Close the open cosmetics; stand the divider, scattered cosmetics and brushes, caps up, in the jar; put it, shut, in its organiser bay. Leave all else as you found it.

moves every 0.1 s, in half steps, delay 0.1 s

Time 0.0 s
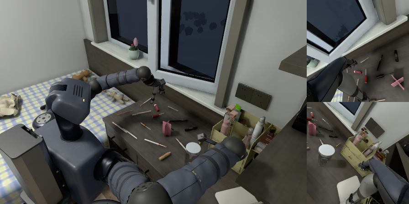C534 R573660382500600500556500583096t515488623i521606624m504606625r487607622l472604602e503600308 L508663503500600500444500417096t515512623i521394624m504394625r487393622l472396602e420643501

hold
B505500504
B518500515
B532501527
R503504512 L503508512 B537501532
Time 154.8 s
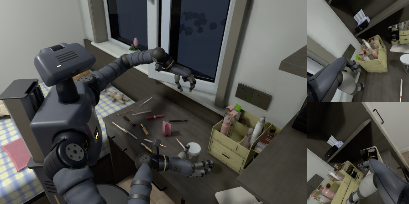C534 R549659393574516566567500426096t515488623i521604625m504606625r488607622l472602603e483665304 L544634479524597494406525522031t515476625i524430626m506430626r490460566l479461560e461626544

R501514483 L503512469501518503500t500514500i500486500m500485500
R504522471 L507520446502532505500t500522500i500479500m500478500
R505528465 L510526430505544509500t500522499i500478499m500478499
R505538456 L512534411507554510500t500515499i500486499
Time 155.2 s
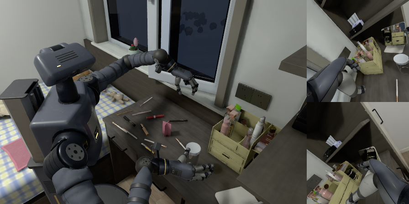C534 R549662389574516566567500425096t515488623i521604625m504606625r488607622l472602603e480664300 L544637472521597492409522536059t515490625i524416626m506415626r490460566l479461560e465627542

R505542450 L512542400506560511500
R507544446 L515546395508564510500
R509544447 L515548395509566509500
R506538452 L512552396510564507500e574514415
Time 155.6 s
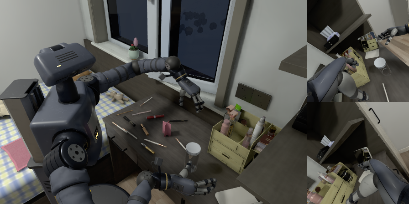C534 R551671379574516566567500426096t515488623i521604625m504606625r488607622l472602603e471661293 L547645451509599491433513573088t515505624i524402625m506402625r490460566l479461560e480630530

R504532462 L511554398511562505500e565514411
R503524473 L511556408510558502500e557518407
R502516481 L509560423510548502500e545516415
R500508489 L505554450506532501500
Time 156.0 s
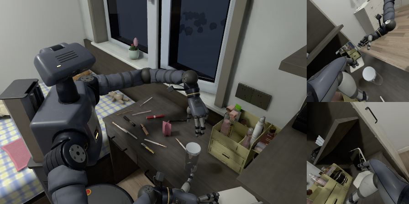C534 R552678370573516566567500426096t515488623i521604625m504606625r488607622l472602603e466657289 L549657429501600497473503596088t515505624i524402625m506402625r490460566l479461560e494634510

L503540473503516499500
L500522491
hold
hold
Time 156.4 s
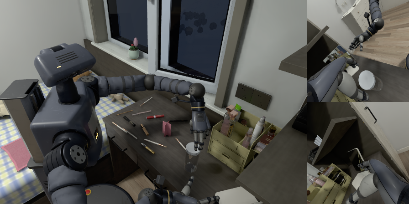C534 R552679369574516566567500425096t515488623i521604625m504606625r488607622l472602603e465657288 L550666422500600500489500599088t515505624i524402625m506401625r490460566l479461560e498637501

L500500500
hold
R500500500
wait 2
L500520496
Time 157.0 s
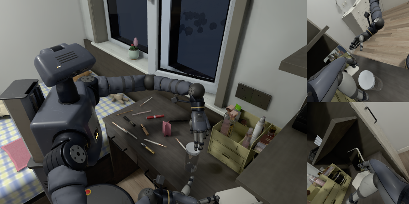C534 R552679369574516566567500425096t515488623i521604625m504606625r488607622l472602603e465657288 L550667422500600500488500599088t515505624i524402625m506401625r490460566l479461560e498637502

L499540493
L498546495
L499540497
L501532498
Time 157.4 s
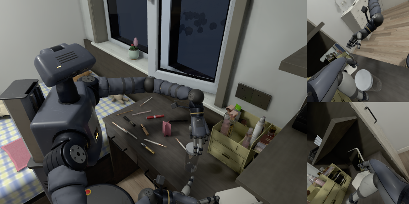C534 R552679369574516566567500425096t515488623i521604625m504606625r488607622l472602603e465657288 L550675421500600500488500599088t515505624i524402625m506401625r490460566l479461560e498641501

L501524498
L500514500
hold
hold
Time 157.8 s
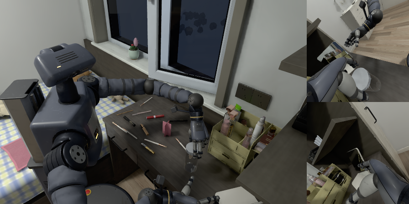C534 R552679369574516566567500425096t515488623i521604625m504606625r488607622l472602603e465657288 L550679420500600500488500599088t515505624i524402625m506401625r490460566l479461560e497644501

Lt500495500i500505500m500505500
Lt500494500i500506500m500506500
Lt500495500i500506500m500506500
Lt500495500i500506500m500506500
Lt500495500i500506500m500505500
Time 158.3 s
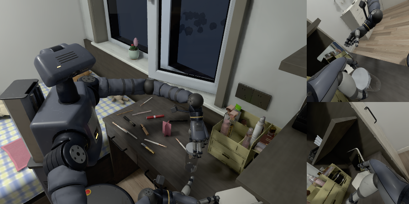C534 R552679369574516566567500425096t515488623i521604625m504606625r488607622l472602603e465657288 L550679420500600500488500599076t515499624i524408625m506407625r490460566l479461560e497644501

Lt500495500i500506500m500505500
Lt500495500i500506500m500505500
Lt500495500i500506500m500505500
Lt499500500i500501500m500505500
